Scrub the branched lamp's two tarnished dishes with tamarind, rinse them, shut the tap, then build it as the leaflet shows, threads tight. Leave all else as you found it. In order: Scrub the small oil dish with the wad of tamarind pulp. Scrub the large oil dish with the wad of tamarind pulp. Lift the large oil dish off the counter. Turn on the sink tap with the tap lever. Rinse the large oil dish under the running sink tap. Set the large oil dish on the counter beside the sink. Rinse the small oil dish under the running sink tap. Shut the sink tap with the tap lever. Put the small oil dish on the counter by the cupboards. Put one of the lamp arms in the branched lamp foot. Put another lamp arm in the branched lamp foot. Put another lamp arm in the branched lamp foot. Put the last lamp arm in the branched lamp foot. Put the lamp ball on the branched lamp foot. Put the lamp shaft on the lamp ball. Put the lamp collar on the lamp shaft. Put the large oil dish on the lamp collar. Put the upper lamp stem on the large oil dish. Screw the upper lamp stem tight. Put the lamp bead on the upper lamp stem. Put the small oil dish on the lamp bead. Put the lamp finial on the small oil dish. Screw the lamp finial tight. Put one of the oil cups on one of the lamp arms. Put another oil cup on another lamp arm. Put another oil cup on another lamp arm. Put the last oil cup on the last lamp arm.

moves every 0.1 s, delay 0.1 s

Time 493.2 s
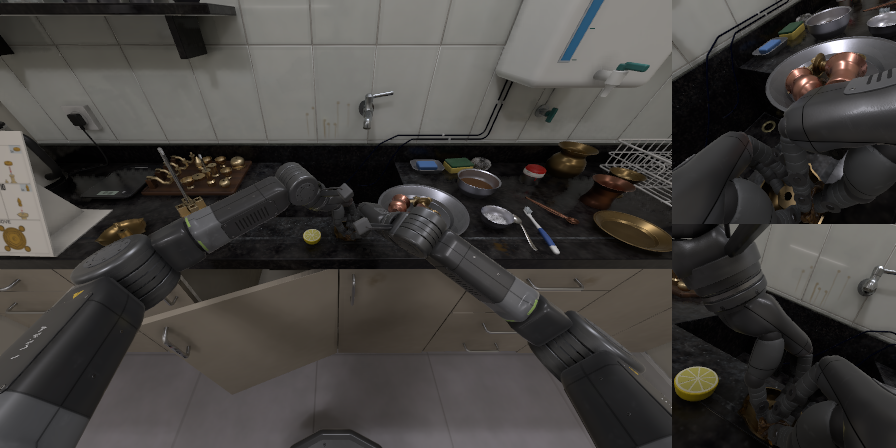C542 R509606357462589523485469594000t515537625i523548625m507548626r490543556l478541551e593598282 L504609363525596487451501413016t515469624i524438626m506437625r490457556l478458551e419574299 E500533

R511500511
R508499511
R503500503
R498500493
R493500488
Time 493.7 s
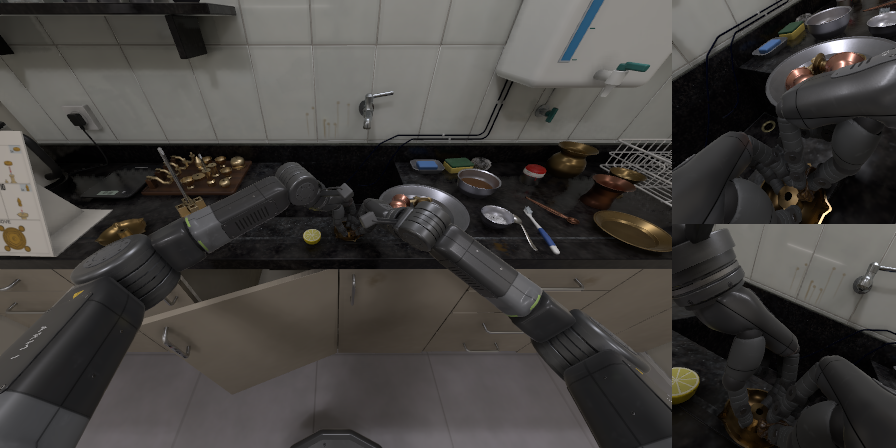C542 R511607360462589524486469594000t515537625i523548625m507548626r490543556l478541551e594598282 L504609363525596487451501413016t515469624i524439626m506437625r490457556l478458551e419574299 E500533

R491500489
R496501496
R504500503t501513496
R508500510t501515495
R508500511
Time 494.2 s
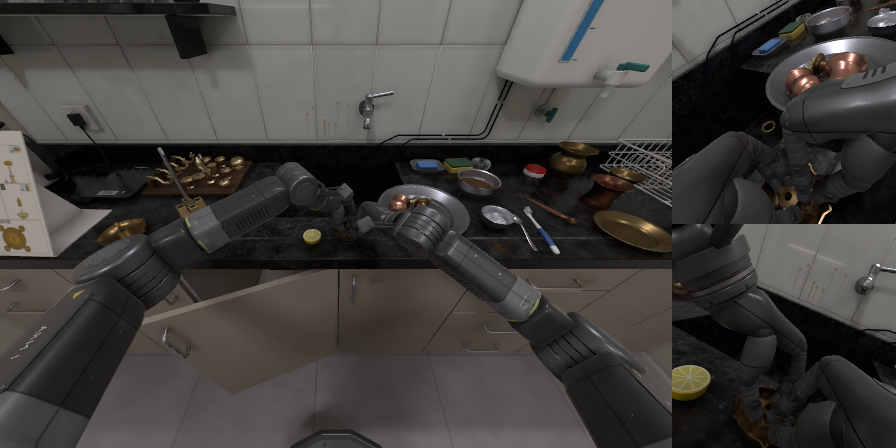C542 R511607359462589524486469594000t515537625i523548625m507548626r490543556l478541551e594598282 L504609363525596487451501413016t515469624i524438626m506437625r490457556l478458551e419574299 E500533

R503500503
R498500494
R493500489
R492501490
R497500496
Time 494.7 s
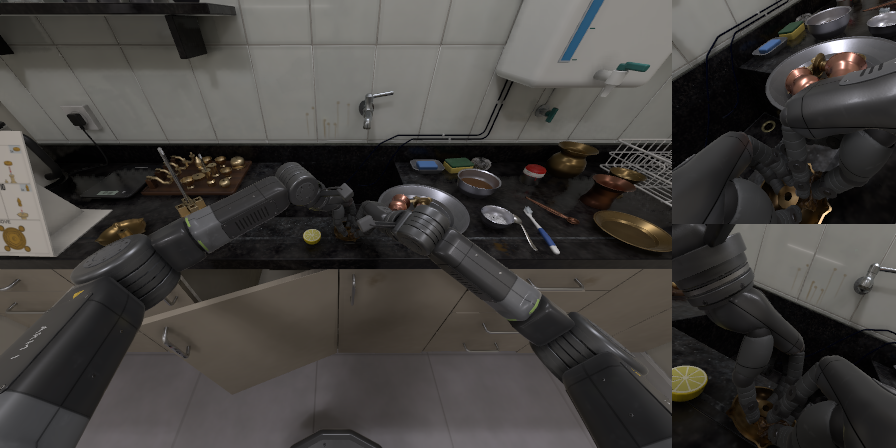C542 R510607358462589524486469594000t515537625i523548625m507549626r490543556l478541551e593599281 L504609363525596487451501413016t515469624i524439626m506437625r490457556l478458551e419574299 E500533

R504500503
R508500509
R507500510
R503500503
R498500494
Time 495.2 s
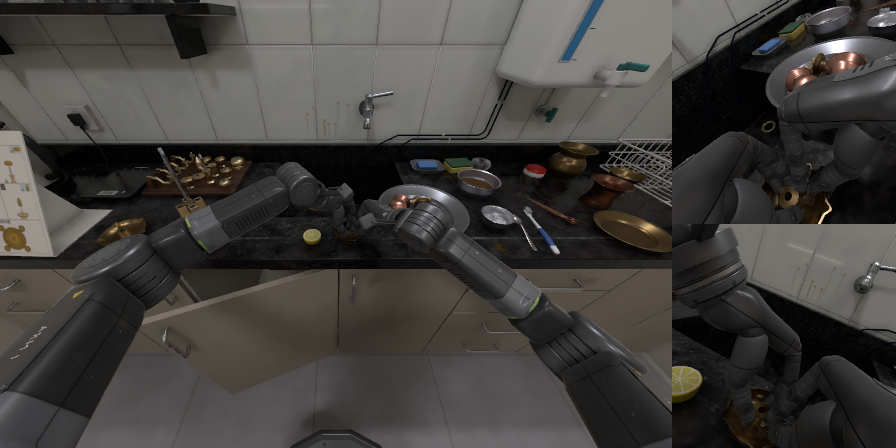C542 R511607361462589524486469594000t515537625i523548625m507548626r490543556l478541551e593598282 L504609363525596487451501413016t515469624i524439626m506437625r490457556l478458551e419574299 E500533

R494500489
R492500489
R497501496
R504500503
R508501509
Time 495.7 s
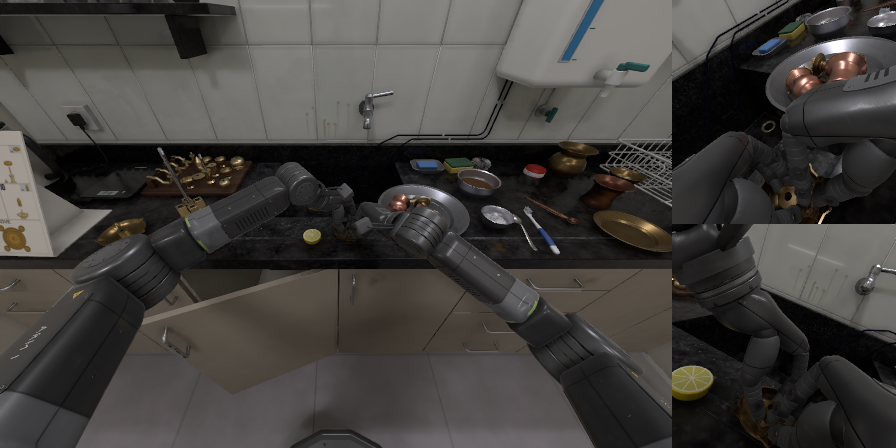C542 R510607358462589524486469594000t515537625i523548625m507549626r490543556l478541551e593599281 L504609363525596487451501413016t515469624i524439626m506437625r490457556l478458551e419574299 E500533

R508500511
R504500504
R499500494t501515495
R493500488
R492500489
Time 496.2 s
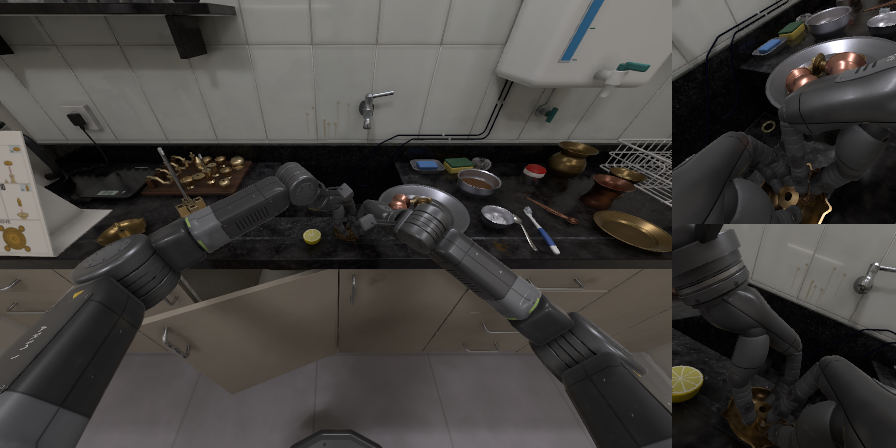C542 R511607359462589524486469594000t515537625i523548625m507549626r490543556l478541551e593599281 L504609363525596487451501413016t515469624i524439626m506437625r490457556l478458551e419574299 E500533

R497501496
R505501503
R508501509
R508500511
R503500504
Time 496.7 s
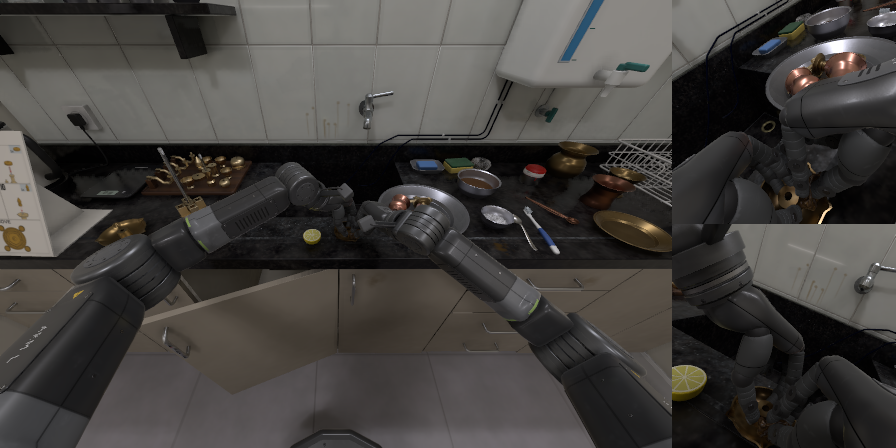C542 R511607361462589524486469594000t515537625i523548625m507549626r490543556l478541551e593599282 L504609363525596487451501413016t515469624i524438626m506437625r490457556l478458551e419574299 E500533

R498500494
R493500489
R492500489
R497500496
R504501503
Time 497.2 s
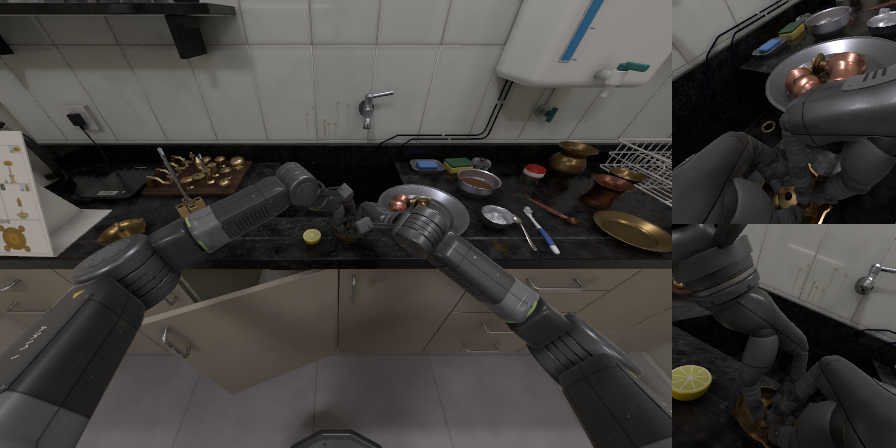C542 R509607358462589524486469594000t515537625i523548625m507549626r490543556l478541551e592600281 L504609363525596487451501413016t515469624i524438626m506437625r490457556l478458551e419574299 E500533

R508501509
R508500511
R504500504
R499500494
R494500489
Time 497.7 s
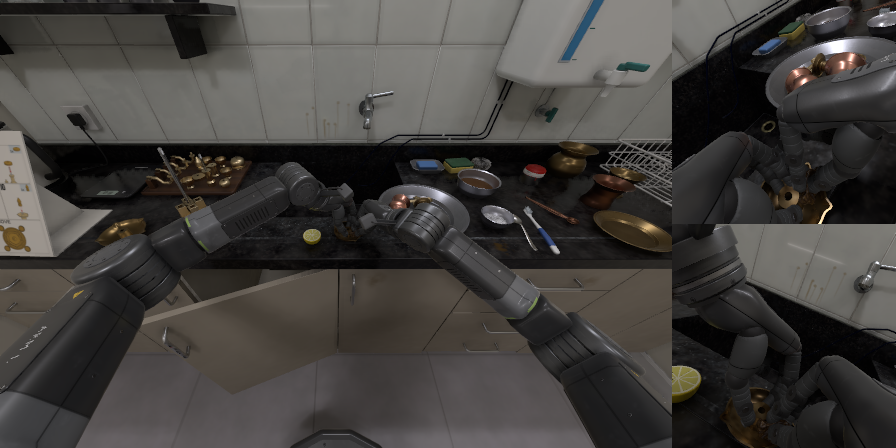C542 R511607360462589524486469594000t515537625i523548625m507549626r490543556l478541551e593599281 L504609363525596487451501413016t516469624i524438626m506437625r490457556l478458551e419574299 E500533

R492500489
R497501496
R504501503
R508501509
R508501511
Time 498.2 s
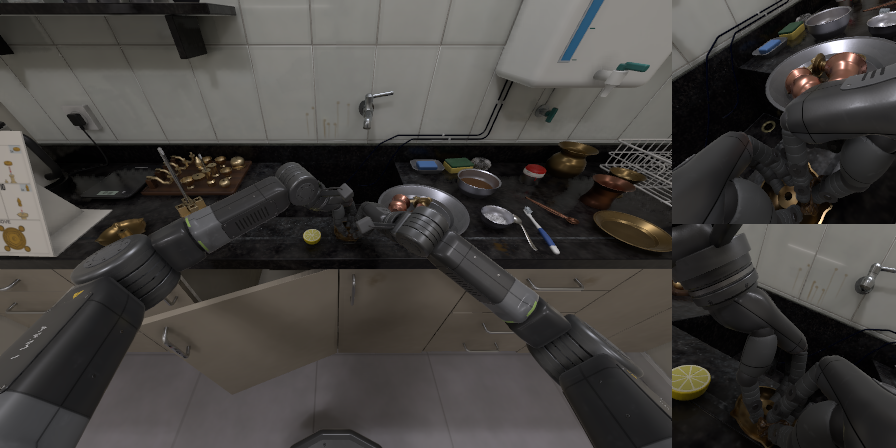C542 R511607360462589524486469594000t515537625i523548625m507549626r490543556l478541551e593599281 L504609363525596487451501413016t516469624i524438626m506437625r490457556l478458551e419574299 E500533

R505500509
R503500504
hold
hold
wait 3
R499500496
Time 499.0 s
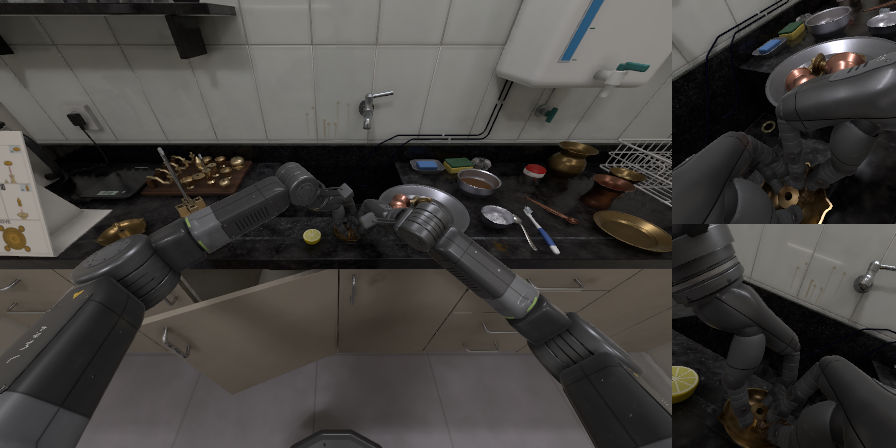C542 R512607362462589524486469594000t515537625i523548625m507549626r490543556l478541551e593599282 L504609363525596487451501413016t516469624i524438626m506437625r490457556l478458551e419574299 E500533

R497500491
R493501487
R491501488
R496501495
R504501502
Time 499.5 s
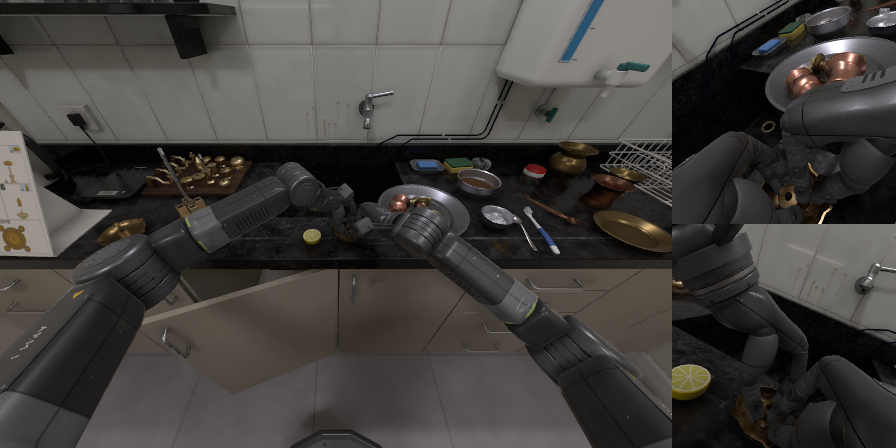C542 R509607358462589524486469594000t515538625i524548625m507549626r490543556l478541551e592600281 L504609363525596487451501413016t516469624i524439626m507437625r490457556l478458551e419574299 E500533

R508501507
R508500510
R504500505
R499500495
R494501489
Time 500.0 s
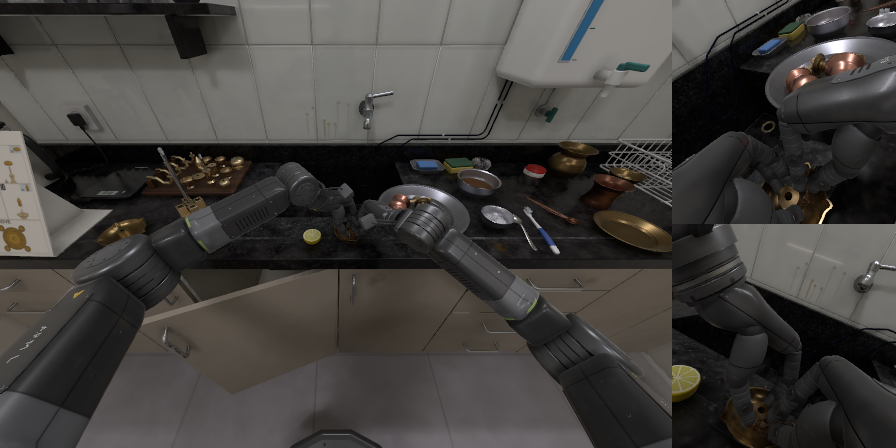C542 R511607360462589524486469594000t515538625i524548625m507549626r490543556l478541551e593600281 L504609363525596487451501413016t516469624i524438626m506438625r490457556l478458551e419574299 E500533

R491501488
R496501495
R503501501 L498503500
R508501508
R508500511
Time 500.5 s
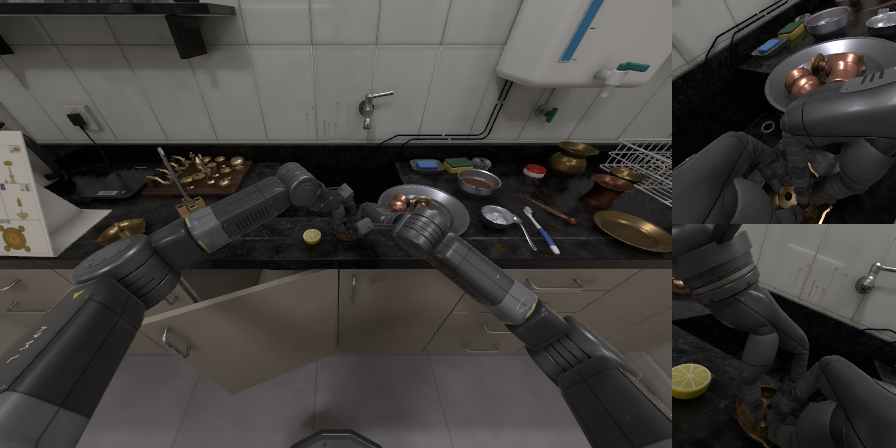C542 R511608359462589524486469594000t515538625i523548625m507549626r490543556l478541551e593600281 L505609363525596487451501413016t516469624i524438626m507437625r490457556l478458551e419574299 E500533

R504500505
R498501495
R494501489 Lt502474490i498514495m499513494
R491501489
R496500495
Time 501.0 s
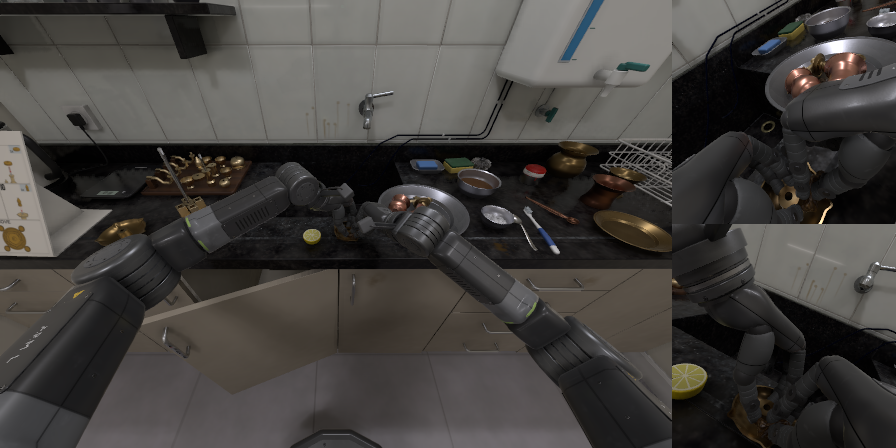C542 R510607359462589524486469594000t515538625i524548625m507549626r490543556l478541551e592601281 L504609363525596487451501413015t516469624i525439626m506438625r490457556l478458551e419574299 E500533

R502501501
R507501507
R508500511
R504500505
R499500496
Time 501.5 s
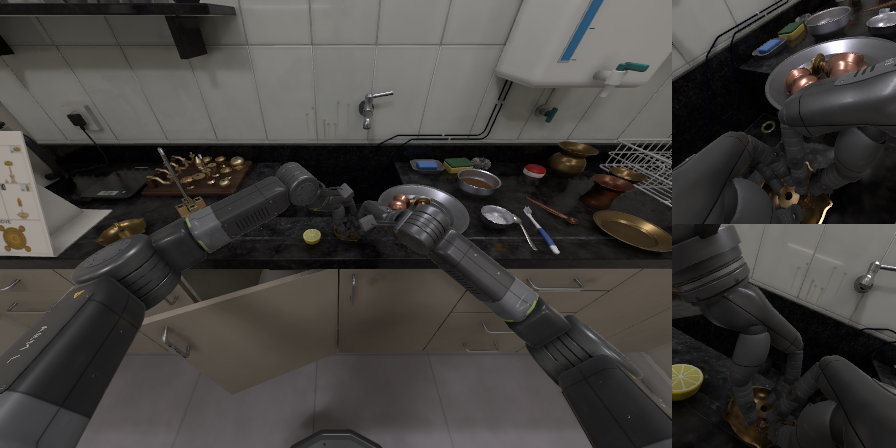C542 R512608361462589524486469594000t515537625i524548625m507549626r490543556l478541551e592600281 L504609363525596487451501413015t517469624i525439626m506438625r490457556l478458551e419574299 E500533

R493500489
R491501489
R496500495
R503501501499500501500
R507501507
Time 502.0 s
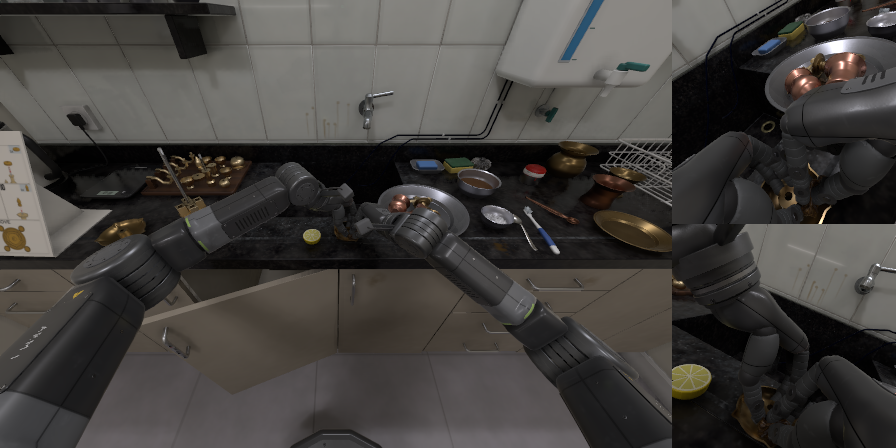C542 R510607358462589524486469594000t515538625i523548625m507549626r490543556l478541551e592601280 L504609363525596487451501413015t516469624i525439626m506438625r490457556l478458551e419574299 E500533

R508500510
R503500505
R498500496
R493500489
R491500489
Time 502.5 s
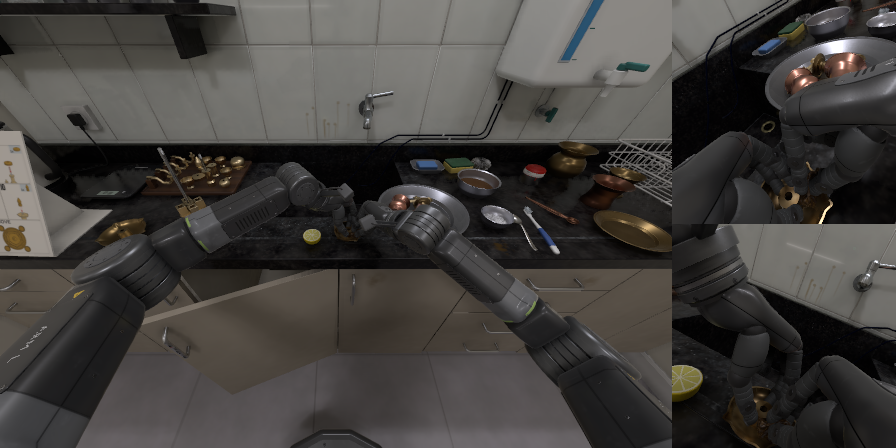C542 R511608359461589524487469594000t515538625i524548625m507549626r490543556l478541551e592601280 L504609363525596487451501413015t517469624i525439626m506438625r490457556l478458551e419574299 E500533

R496500495
R503501501
R507501507
R508501511
R504500505
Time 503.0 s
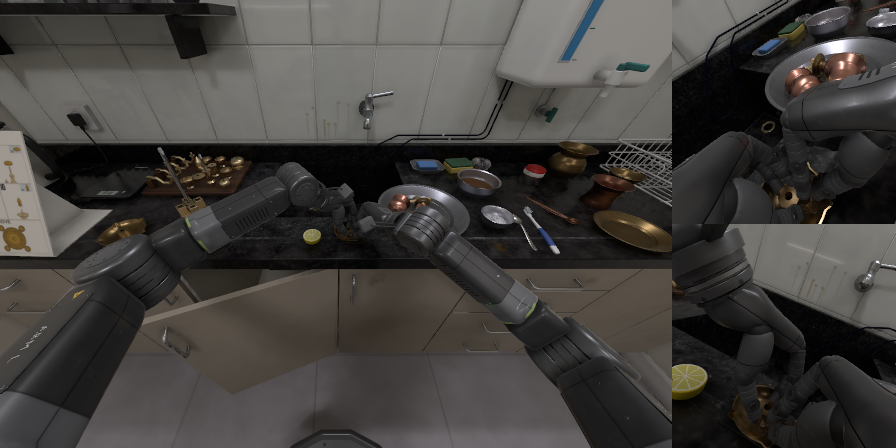C542 R511608361461589524486469594000t515537625i523548625m507549626r490543556l478541551e592601281 L504609363525596487451501413015t517469624i525439626m506438625r490457556l478458551e419574299 E500533

R498500495
R493500489
R491500489
R496500495
R503501501
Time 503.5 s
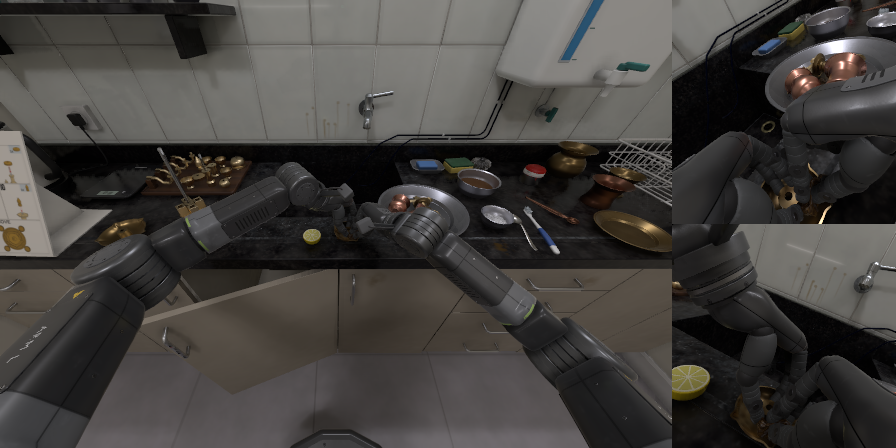C542 R510607358462589524487469594000t515538625i524548625m507549626r490543556l478541551e591602280 L504609363525596487451501413015t517469624i525439626m506438625r490457556l478458551e419574299 E500533

R507501507
R508501511
R503500505
R498500495
R493500489
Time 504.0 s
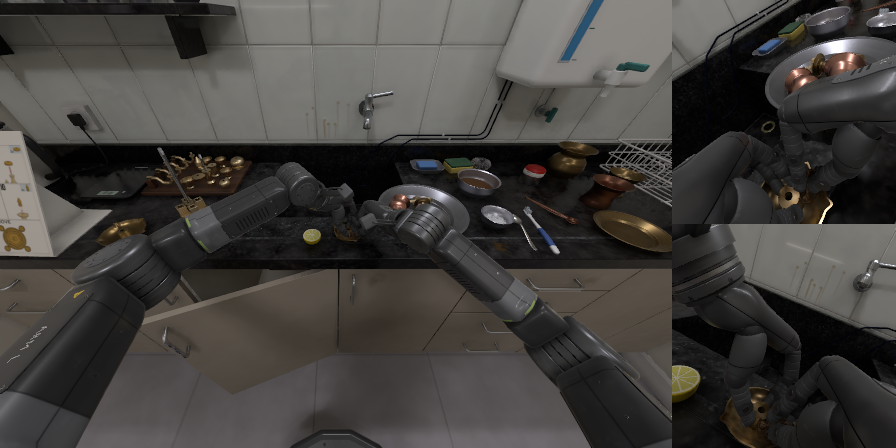C542 R511608360461589524487469594000t515538625i524548625m507549626r490543556l478541551e592601281 L504609363525596487451501413015t517469624i525439626m506438625r490457556l478458551e419574299 E500533

R490501488
R492500492
hold
hold
hold
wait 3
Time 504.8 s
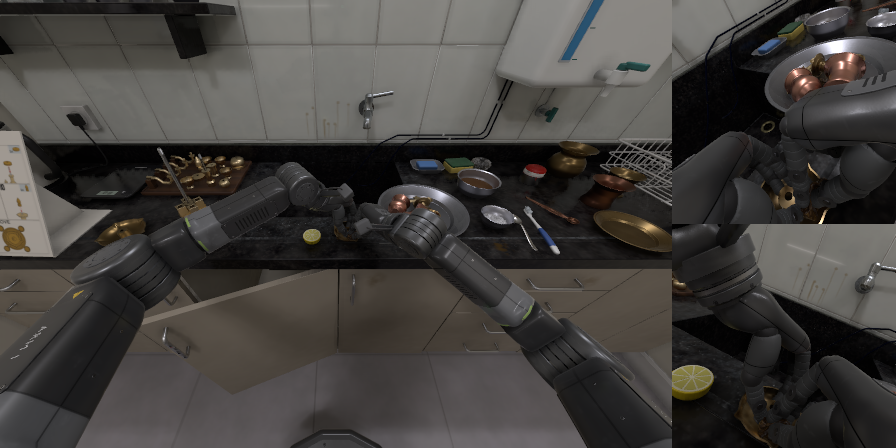C542 R509607358462589524487469594000t515538625i524548625m507549626r490543556l478541551e591602280 L504609362525596487451501413015t516469624i525439626m506438625r490457556l478458551e419574299 E500533

hold
R501501498500499500500
R504501501500499499500
R507501506499499499500
R507501509
R504500504
R498500496
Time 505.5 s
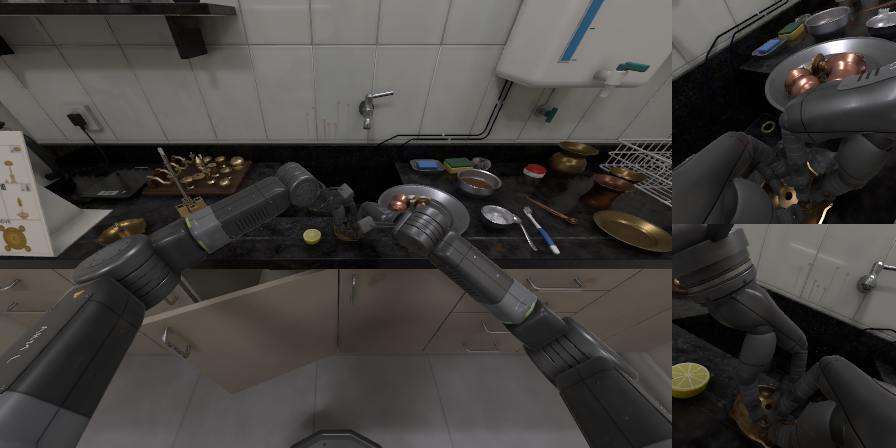C542 R511608360462590523485470594000t515538625i524548625m507549626r490543556l478541551e592601281 L504609363525596487451501413015t517468624i525439626m506438625r490457556l478458551e419574299 E500533

R493500490
R491501489
R496501494
R503501500
R507501507
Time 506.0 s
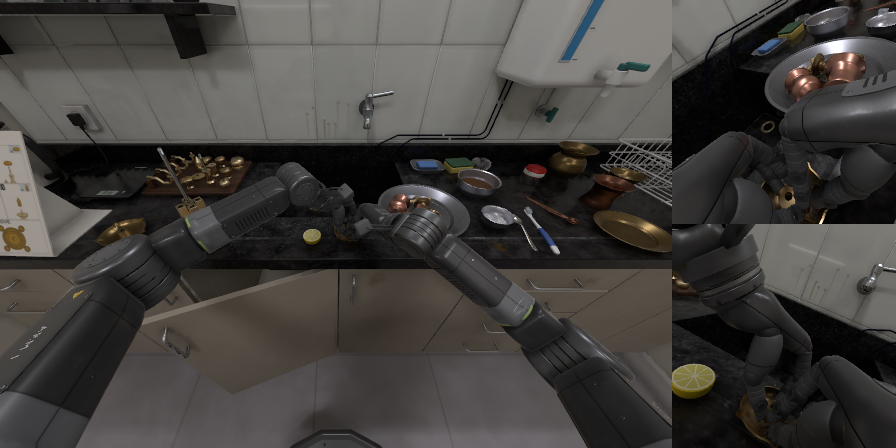C542 R509607357462589523485469594000t515539625i524548625m507549626r490543556l478541551e591602280 L505609362525596487451501413015t516469624i525439626m506438625r490457556l478458551e419574299 E500533

R508501510
R504500505
R499500496
R493500490
R491500489
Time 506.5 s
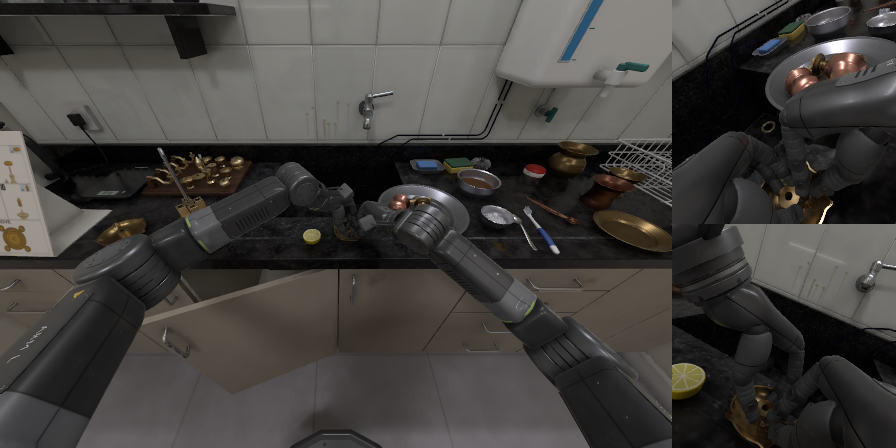C542 R511608359462590523485469594000t515538625i524548625m507549626r490543556l478541551e591602280 L504609363525596487451501413015t517469624i525439626m506438625r490457556l478458551e419574299 E500533

R495501494
R503501500
R507502507
R508501511
R503500504
